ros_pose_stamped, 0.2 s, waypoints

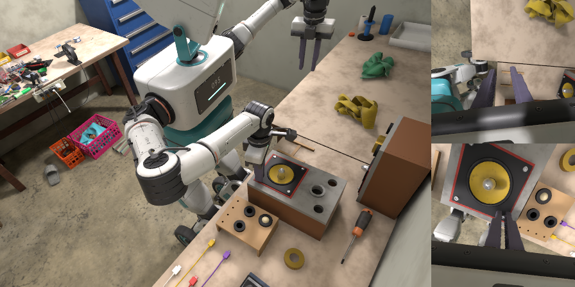R 357 -108 140, 0 0 -100, 21 -98 0, 8. L 335 310 297, 0 0 -100, 99 12 0, 31. Base. Camera 607 -576 853, -46 52 -72, 82 55 -12
right_pose: {position: {x: 0.3572, y: -0.1082, z: 0.1397}, orientation: {x: -0.995, y: -0.104, z: 0.001, w: 0.000}}
right_gripper: {position: 0.0077}
left_pose: {position: {x: 0.3352, y: 0.3096, z: 0.2969}, orientation: {x: -0.663, y: -0.749, z: 0.001, w: 0.002}}
left_gripper: {position: 0.0313}
base: {forward: 0.0000, left: 0.0000, turn_left: 0.000}

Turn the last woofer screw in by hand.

right_pose: {position: {x: 0.3571, y: -0.1080, z: 0.1398}, orientation: {x: -0.989, y: 0.148, z: 0.001, w: 0.001}}
right_gripper: {position: 0.0000}
left_pose: {position: {x: 0.3354, y: 0.3096, z: 0.2969}, orientation: {x: -0.664, y: -0.748, z: 0.001, w: 0.002}}
